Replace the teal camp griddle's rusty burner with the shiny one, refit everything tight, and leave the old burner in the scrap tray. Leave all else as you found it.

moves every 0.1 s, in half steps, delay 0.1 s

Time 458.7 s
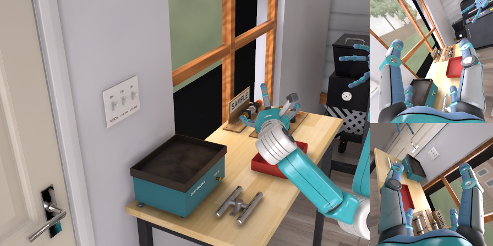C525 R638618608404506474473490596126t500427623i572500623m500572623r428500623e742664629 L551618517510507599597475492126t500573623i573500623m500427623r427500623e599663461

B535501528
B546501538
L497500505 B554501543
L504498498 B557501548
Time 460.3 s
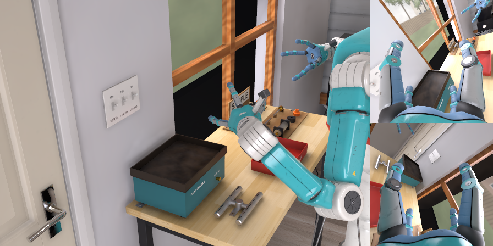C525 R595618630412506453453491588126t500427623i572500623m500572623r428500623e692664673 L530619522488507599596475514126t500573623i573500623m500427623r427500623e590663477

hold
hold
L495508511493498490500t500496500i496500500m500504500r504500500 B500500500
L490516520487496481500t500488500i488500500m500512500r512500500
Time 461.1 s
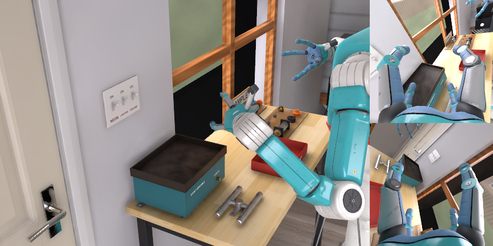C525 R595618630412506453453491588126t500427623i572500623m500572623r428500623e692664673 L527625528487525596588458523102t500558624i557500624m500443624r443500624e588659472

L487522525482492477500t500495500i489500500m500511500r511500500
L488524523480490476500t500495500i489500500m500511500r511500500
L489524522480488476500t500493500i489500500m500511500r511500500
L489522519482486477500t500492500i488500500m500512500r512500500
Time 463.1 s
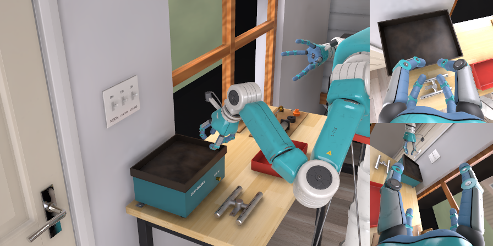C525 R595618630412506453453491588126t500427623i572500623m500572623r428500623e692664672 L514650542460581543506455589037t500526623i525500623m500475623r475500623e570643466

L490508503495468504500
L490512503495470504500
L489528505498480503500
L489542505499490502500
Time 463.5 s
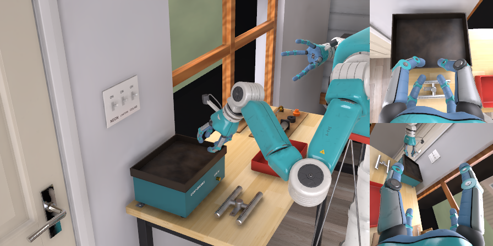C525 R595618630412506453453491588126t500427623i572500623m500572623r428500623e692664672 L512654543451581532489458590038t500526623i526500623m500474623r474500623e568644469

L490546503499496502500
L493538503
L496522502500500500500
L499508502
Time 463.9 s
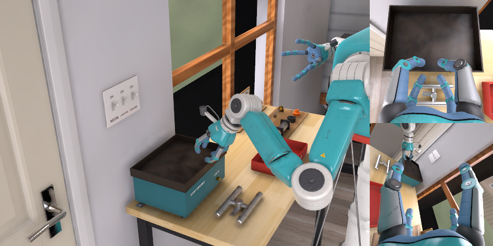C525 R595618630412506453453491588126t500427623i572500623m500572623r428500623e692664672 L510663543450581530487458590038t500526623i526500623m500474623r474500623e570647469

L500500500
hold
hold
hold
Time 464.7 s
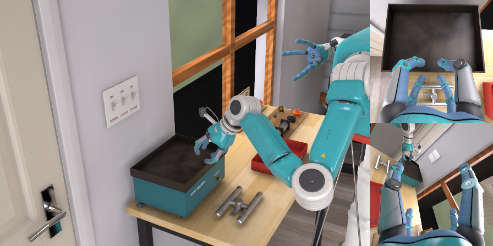C525 R595618630412506453453491588126t500427623i572500623m500572623r428500623e692664672 L510663543450581530487458590038t500526623i526500623m500474623r474500623e571647469

hold
hold
hold
L504514501e511514505
L508530503
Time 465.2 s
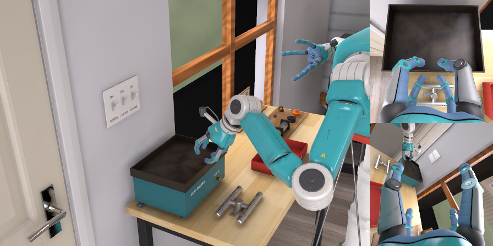C525 R595618630412506453453491588126t500427623i572500623m500572623r428500623e692664672 L510663543450581530487458590038t500526623i526500623m500474623r474500623e571648470

L506538502500502500500
L500536500
L500532500
L501526498t500499500i499500500m500501500r501500500
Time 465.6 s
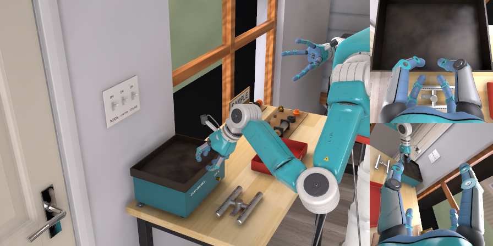C525 R595618630412506453453491588126t500427623i572500623m500572623r428500623e692664673 L511671544450581531488458590038t500526623i526500623m500474623r474500623e575651470

L503524500t500494498i492500497m500508497r508500497
L501520498t500498500i498500500m500502500r502500500
L501512498t500493497i490500496m500510496r510500496
L500502500t500501501i502500501m500498501r498500501
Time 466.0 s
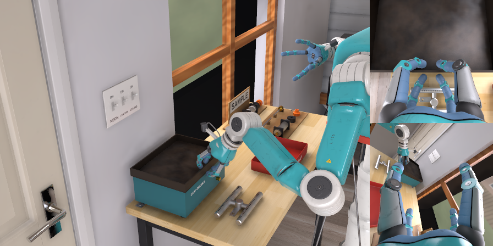C525 R595618630412506453453491588126t500427623i572500623m500572623r428500623e692664673 L511676544450581531488458590031t500522622i522500622m500478622r478500622e578653470

hold
Lt500500502i500500502m500500502r500500502
Lt500496501
Lt500495500i496500500m500504500r504500500
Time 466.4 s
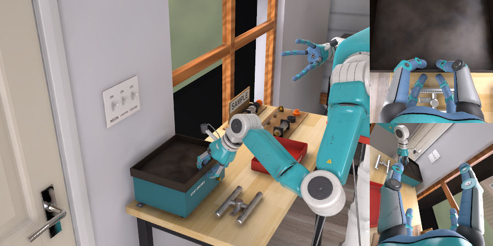C525 R595618630412506453453491588126t500427623i572500623m500572623r428500623e692664673 L511676544450581531488458590030t500522623i521500623m500479623r479500623e577653470

Lt500494500i495500500m500505500r505500500
Lt500494500i495500500m500505500r505500500
Lt500499500i495500500m500505500r505500500
Li495500500m500505500r505500500
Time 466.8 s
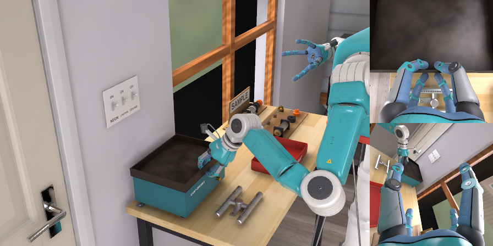C525 R595618630412506453453491588126t500427623i572500623m500572623r428500623e692664673 L511676544450581531488458590019t500516624i516500623m500484623r484500623e577653470

Li495500500m500505500r505500500
Li495500500m500501500r500500499
Lt500498499i499500499m500502499r502500499
Lt500483491i478500486m500523486r523500486
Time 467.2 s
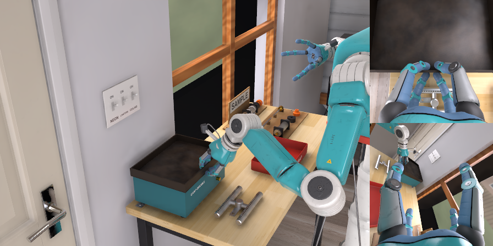C525 R595618630412506453453491588126t500427623i572500623m500572623r428500623e692664673 L511676544450581531488458590018t500517624i513500624m500486624r485500624e577653470

Lt500470479i463500466m500539466r539500466
Lt500465469i458500449m500544447r545500447
Lt500469472i460500451m500543448r543500448
Lt500471475i460500453m500542449r543500450
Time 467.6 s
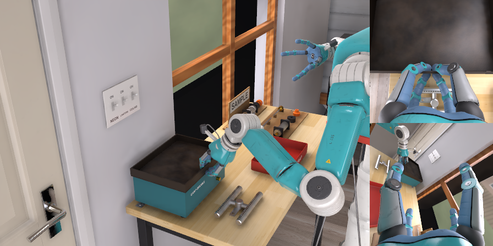C525 R595618630412506453453491588126t500427623i572500623m500572623r428500623e692664673 L511677544451582530487459590008t500510620i509500621m500489622r488500622e577652471

Lt500473477i461500455m500542450
hold
hold
L503486500
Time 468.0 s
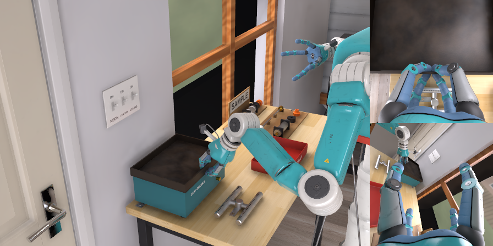C525 R595618630412506453453491588126t500427623i572500623m500572623r428500623e692664673 L510677544451582529487460591008t500510620i508500620m500489622r489500622e576652471

L503480500
L503470500
L504464501506502509500m500542449
L504460501
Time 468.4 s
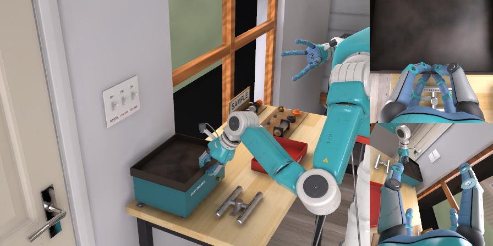C525 R594618630412506453453491588126t500427623i572500623m500572623r428500623e692664673 L510675543452583529486460591008t500510620i508500620m500489622r489500622e575651470

L502464501
L499472502
L503478500t500473478i461499456m499542448r542499449
L504484498504500505500
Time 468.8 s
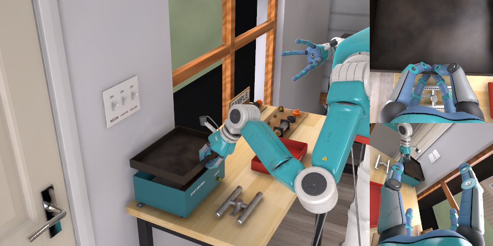C525 R595618630412506453453491588126t500427623i572500623m500572623r428500623e692664673 L510670544451582530487460591008t500510620i508500620m500489622r489500622e573650470

L503488500505500506500i461499456m499542448r542499449
L501492498506500509500i461499456m499542448r542499449
Li461498456r542499449
Li461498456m499542447r542499449
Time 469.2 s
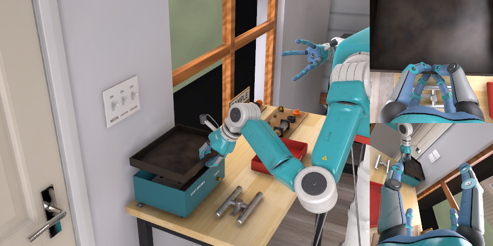C525 R595618630412506453453491588126t500427623i572500623m500572623r428500623e692664673 L510669544450581530488459590008t500510620i508500620m500489622r489500622e574650470

L503492500505500506500i461498456m499542447r542499448
Lt500473479i461498456m499542447r542499449
L507492507i461498456m499542447r542499448
L515490523i461498456m499542447r542498448
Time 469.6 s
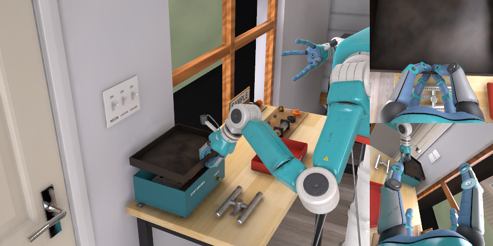C525 R595618630412506453453491588126t500427623i572500623m500572623r428500623e692664673 L511669544450581531488458590008t500510620i508500620m500489622r489500622e574650470

L525490545i461498456m499542446r542498448
L535492562503500507500t499474479i461498456m499542446r542498448
L541494576i461498457m499542446r542498448
L546492584i461498457m499542446r542498448e474534575
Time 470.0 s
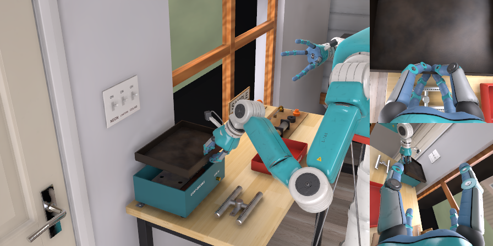C525 R595618630412506453453491588126t500427623i572500623m500572623r428500623e692664673 L516669554449581531488458590008t500510620i508500620m500489622r489500622e569655479

L546490587505498506500t499474480i461498457m499542446r542498448e464522575
L548490588t499474480i461498457m499542446r542498448e445496567
L547492585504498508500t499474480i461498457m499542445r542498447e435480567
L547492585t499474480i461498457m499542445r542498447e436474572
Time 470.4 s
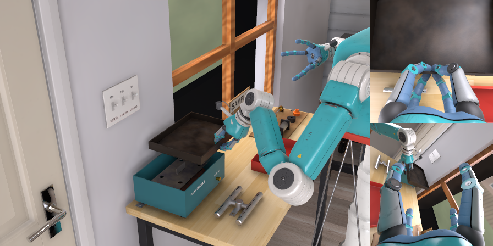C525 R595618630412506453453491588126t500427623i572500623m500572623r428500623e692664673 L526669574449580530487458590008t500510620i508500620m500489622r489500622e557656494

L546490584i461498457m499542445r542498447e439472582
L546490587504500505500i461498457m499542445r542498447e445472591
L546490587t499475481i461497458m499542445r542498447e454472600
L546490587505498506500t499475481i461497458m499542445r542498447e460466604
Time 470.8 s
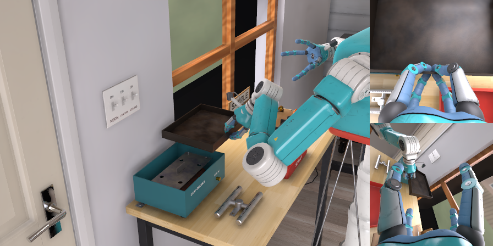C525 R595618630412506453453491588126t500427623i572500623m500572623r428500623e692664673 L536669593448580529487459590008t500510620i508500620m500489622r489500622e544650514

L547494585t499475481i461497457m499542444r542498446e467464604
L545498581t499475481i461497457m499542444r542498446e477462601
L535518564503500507500t499475481i461497458m499542444r542498446e484466574
L520546534t499475482i461497458m499542444r542498446e489476536
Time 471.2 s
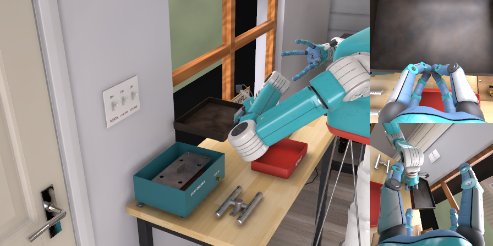C525 R595618630412506453453491588126t500427623i572500623m500572623r428500623e692664673 L545671611448580529486458590008t500510620i508500620m500489622r489500622e539643535

L506566509t499476482i461497458m499542444r542498446e491484509
L500572500505500506500t499476482i461497458m499542443r542498446e493488500
L500570497t499476482i462497458m499542443r542498446e494488505
L501566498i462497459m499542444r542498446e497494508
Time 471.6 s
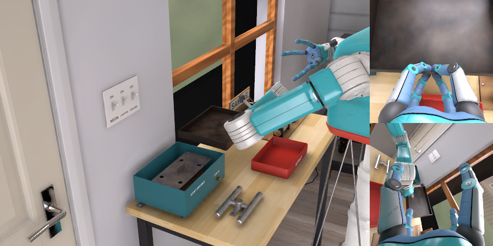C525 R595618630412506453453491588126t500427623i572500623m500572623r428500623e692664672 L546687614447580529486458590008t500510620i508500620m500489622r489500622e537639537

L501552498t499476483i462497459m499542444r542498446e504506505
L502536497t499476483i462497459m499542443r542498446e508506506
L502520497502500504500t499476483i462497459m499542443r542498446
L503506500502500501500t499476483i462497459m499542443r542498446
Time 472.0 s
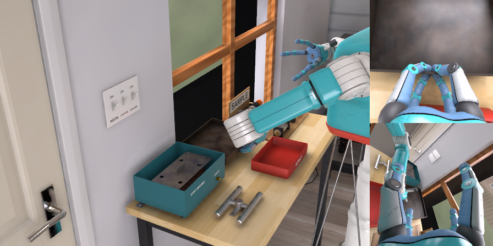C525 R595618630412506453453491588126t500427623i572500623m500572623r428500623e692664673 L546699614448580529486458590008t500510620i508500620m500489622r489500622e537640538

L503502500500500500500t499476483i462497459m499542443r542498445
L501500498500500500500t499476483i462497459m499542442r542498445
L501500498497498498500t500487493i476498483m499530476r529498477
Lt500500499i499500500m500501500r501500500
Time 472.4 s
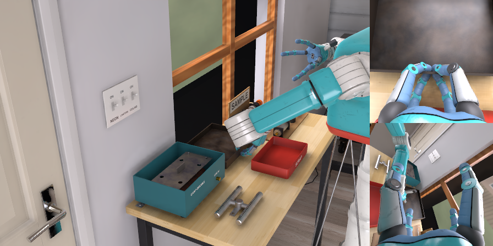C525 R595618630412506453453491588126t500427623i572500623m500572623r428500623e692664673 L546702614451583527484461591008t500510620i508500620m500489622r489500622e538640538

L501494498502500504500t500502500i501500500m500499500r499500500
L502496497t500503500i502500500m500497500r497500500
Lt500502500i502500499m500497500r497500500
Lt500508501i509500500m500490500r491500500
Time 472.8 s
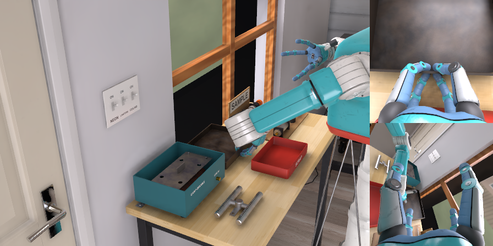C525 R595618630412506453453491588126t500427623i572500623m500572623r428500623e692664673 L546701614451583527484461591015t500514621i512500622m500486623r486500623e538640538

Lt500513501i513500500m500487499r487500500
Lt500513501i515500500r488500500
Lt500505501i508500501m500495500r494500500
Lt500500501i503500501r499500501
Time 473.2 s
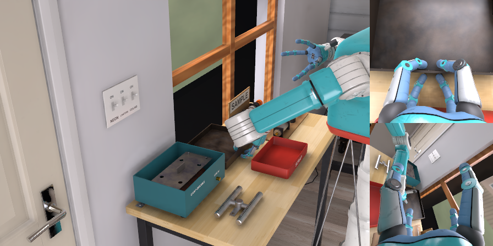C525 R595618630412506453453491588126t500427623i572500623m500572623r428500623e692664673 L546701614450582527484461591038t500527622i524500622m500475622r475500622e538640538

hold
hold
hold
hold
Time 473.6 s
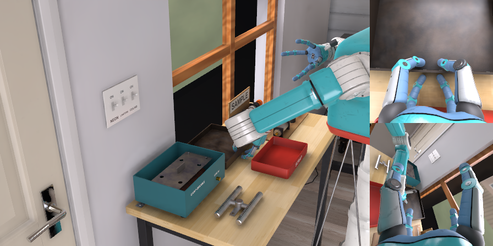C525 R595618630412506453453491588126t500427623i572500623m500572623r428500623e692664673 L547701614450582527484461591037t500525623i526500623m500474623r475500623e538640538

L498482499
L498462499
L498446499498504499500
L497438493494508498500t500496500i497500500m500503500r505500500
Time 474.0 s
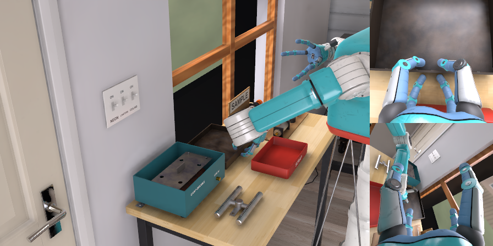C525 R595618630412506453453491588126t500427623i572500623m500572623r428500623e692664673 L546696614451583527485461591037t500525623i526500623m500475623r475500623e536637538

L481424479484520498500t500495500i496500500m500504500r506500500
L462416463473536496500t500495500i496500500m500504500
L446420449467546494500t500496500i496500500m500504500
L436432437466550493500t500497499i497500499m500503499r505500498
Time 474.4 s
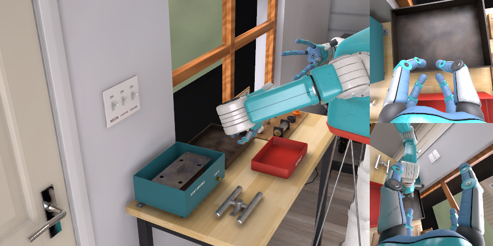C525 R595618630412506453453491588126t500427623i572500623m500572623r428500623e692664673 L540680608457587524503475597029t500520623i522500623m500478623r480500623e528621530

L431442431467556491500t500490496i486500494m500514494r515500493
L428452429468560490500t500498499i497500499m500503499r504500498
L425470427468562490500t500494497i491500496m500509496r509500496
L423488423469564488500t500505502i505500503m500495503r492500503
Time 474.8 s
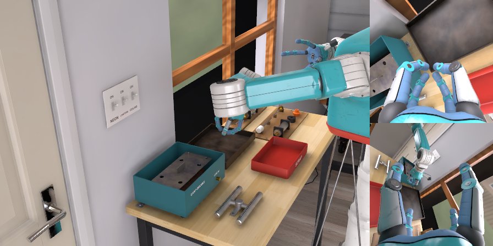C525 R595618630412506453453491588126t500427623i572500623m500572623r428500623e692664673 L525670593471594516542497591015t500514621i514500620m500486620r489500620e525603513

L421496421473564486500
L419498420477564484500
L421498421480564483500r496500502e510474468
L423498423482562484500
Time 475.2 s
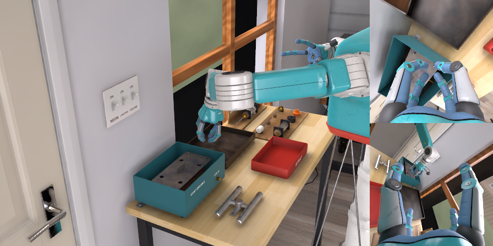C525 R595618630412506453453491588126t500427623i572500623m500572623r428500623e692664673 L508669575487599508579505561023t500518623i518500623m500482623r482500622e528596502

L424498424486556485500
L431506428490546486500
L448516448494530491500
L472524470497516498500
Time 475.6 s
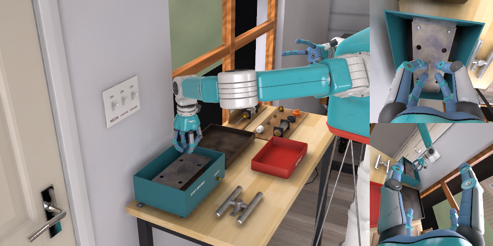C525 R595618630412506453453491588126t500427623i572500623m500572623r428500623e692664673 L492671559499600501596500528024t500519623i518500623m500482623r481500623e528596500

L489518487
L498508496500502500500
hold
hold
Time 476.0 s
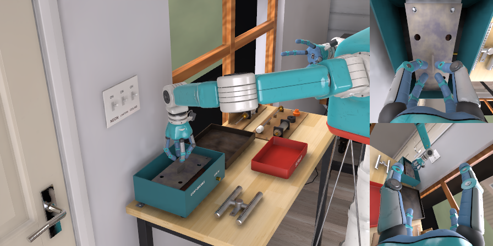C525 R595618630412506453453491588126t500427623i572500623m500572623r428500623e692664673 L489674557500600500597500523024t500519623i519500623m500482623r481500623e528597500

hold
L501510496
L500526493500502500500
L502532494
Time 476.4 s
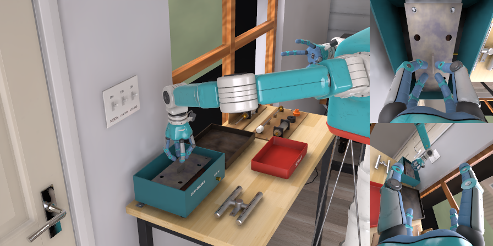C525 R595618630412506453453491588126t500427623i572500623m500572623r428500623e692664673 L489676557500600500597500523024t500519623i519500623m500482623r481500623e528599500

L502530497t500496500i497500500m500503500r504500500
L501522498i496500500m500504500r505500500
L501516498t500496500m500504500r505500500
Lt500496500i496500500m500504500r506500500
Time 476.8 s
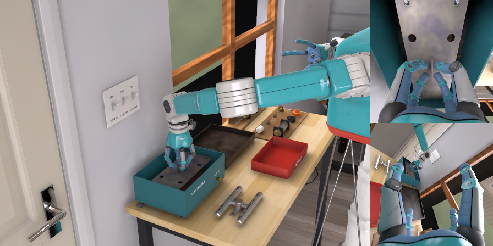C525 R595618630412506453453491588126t500427623i572500623m500572623r428500623e692664673 L489682556500600500597500523018t500515623i516500623m500484623r484500623e528602501

L501500498t500496500i496500500m500504500r506500500
Lt500496500i496500500m500504500r506500499
Lt500495500i495500500m500505500r501500499
Lt500501500i495500500m500505500
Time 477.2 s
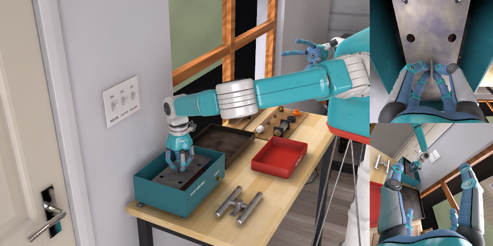C525 R595618630412506453453491588126t500427623i572500623m500572623r428500623e692664673 L489683556500600500597500523010t500511623i512500623m500488623r489500624e528602501

Lt500500499i499500499m500501499r502500499
Lt500485491i479500486m500521486r524500486
Lt500472479i465500468m500535468r538500467
L500494500t500470474i462500460m500538459r540500457
L500478500t500472475m500537460
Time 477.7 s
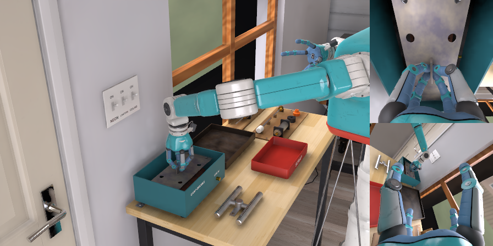C525 R595618630412506453453491588126t500427623i572500623m500572623r428500623e692664673 L489683556500600500597500523003t500508622i508500622m500492622r492500622e528602501

L502462501t500473476
L503448502t500471473i461500454m500539454r541500451
L507438510t500470471i460500452m500540451r542500448
L523442536
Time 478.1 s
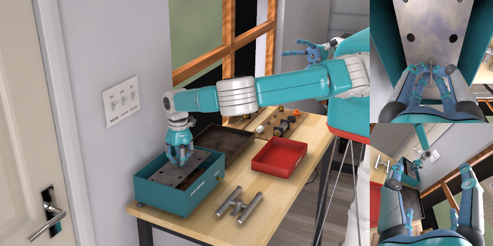C525 R595618630412506453453491588126t500427623i572500623m500572623r428500623e692664673 L489676556500600500597500523002t500507621i508500622m500492622r492500622e528597500

L541454566i460500451
L553474587
L554488593
L556494594e486508564
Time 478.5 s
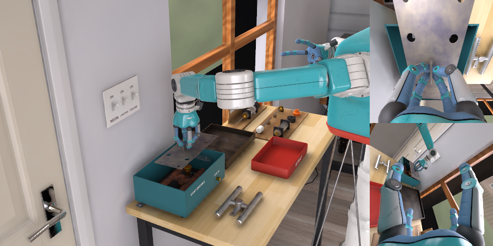C525 R595618630412506453453491588126t500427623i572500623m500572623r428500623e692664673 L497669569500600500597500523002t500507621i508500622m500492622r492500622e527597505

L556494594e489506571
L559496593
L559496593
L557496592
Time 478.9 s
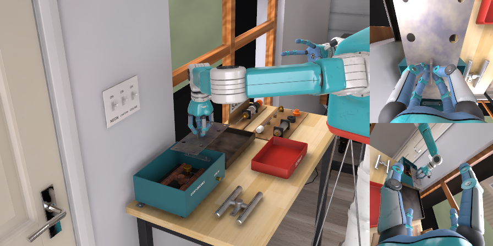C525 R595618630412506453453491588126t500427623i572500623m500572623r428500623e692664672 L510669592500600500597500523002t500507621i508500622m500492622r492500622e524600525

L554496593
L554508590500500500500
L551526583
L543554567
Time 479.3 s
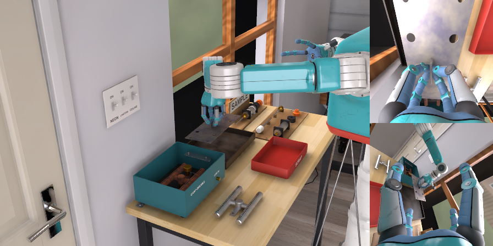C525 R595618630412506453453491588126t500427623i572500623m500572623r428500623e692664672 L522671612500600500597500523002t500507621i508500622m500492622r492500622e526604543

L533576553
L523584536500498500500t500471472m499540450r542500447
L517580524
L511568513
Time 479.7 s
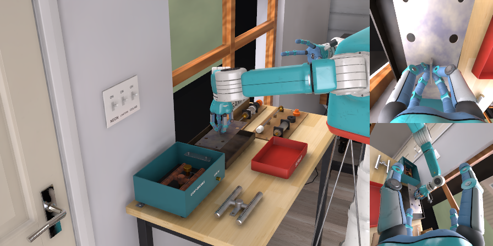C525 R595618630412506453453491588126t500427623i572500623m500572623r428500623e692664672 L528688623500600500597500523002t500507621i508500622m500492622r492500622e532615554

L506554502
L501534498
L501520498t500476481i465500466m499535465r537500463
L501508498t500491495i485500491m500515491r516500491
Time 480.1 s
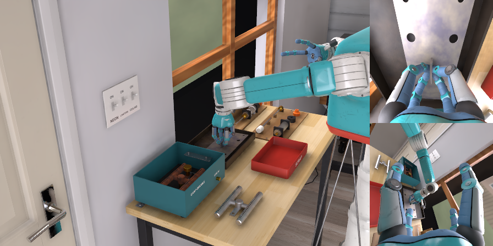C525 R595618630412506453453491588126t500427623i572500623m500572623r428500623e692664672 L529699624500600500597500523002t500507621i508500622m500492622r492500622e534620557

Lt500501500i501500500m500499500r499500500
Lt500502499i502500500m500498500r498500500
Lt500502499i503500500m500497500r496500500
Lt500503500i504500500m500496500r496500500
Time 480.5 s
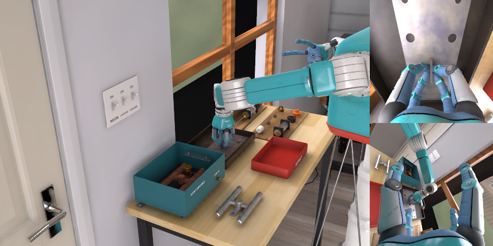C525 R595618630412506453453491588126t500427623i572500623m500572623r428500623e692664672 L529700624500600500597500523007t500510621i510500622m500489622r490500623e534620556

Lt500508501i507500500m500492500r491500500
Lt500510502i508500501m500491501
Lt500506502i506500501m500494501r495500501
Lt500502501i503500501m500498501
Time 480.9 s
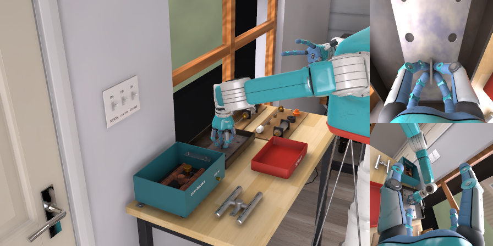C525 R595618630412506453453491588126t500427623i572500623m500572623r428500623e692664672 L529700624500600500597500523023t500518623i517500622m500482623r483500622e534621556

hold
hold
L500480500t500504500i504500500m500496500r495500500
L500464500t500507500i507500500m500493500r493500500
L500452497500502500500
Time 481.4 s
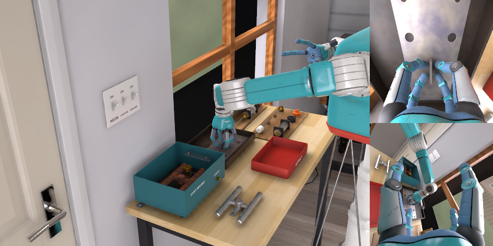C525 R595618630412506453453491588126t500427623i572500623m500572623r428500623e692664672 L529698624500600500597500523027t500521623i520500623m500480623r480500623e533619556

L497446490500504500500
L483440468500508500500
L469438444500514500500
L458440428500516500500
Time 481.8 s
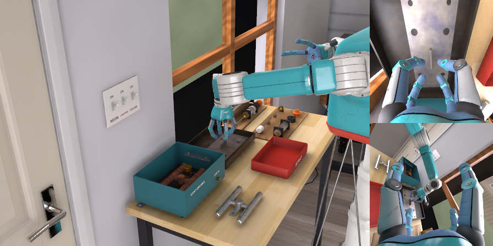C525 R595618630412506453453491588126t500427623i572500623m500572623r428500623e692664672 L526686620500600500598500519038t500526623i526500623m500474623r475500623e529611548

L455446421500518500500
L454450420500520500500
L453456417498520499500
L451470414498520499500
